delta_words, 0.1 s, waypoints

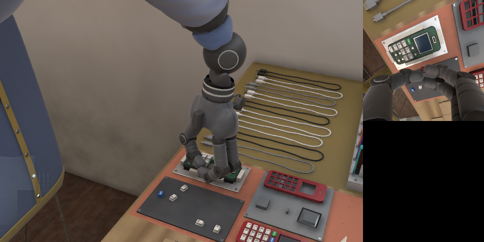R 52 532 680, -10 99 -2, 63 5 -78, 0, tips 0 -12 159, 15 11 161, -15 9 159. Camera 573, 0 52 86, 100 -1 0

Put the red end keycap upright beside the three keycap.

R right 8 down 7 away 33 ccw 12 tipleft 2t500502499i500497499m500500500
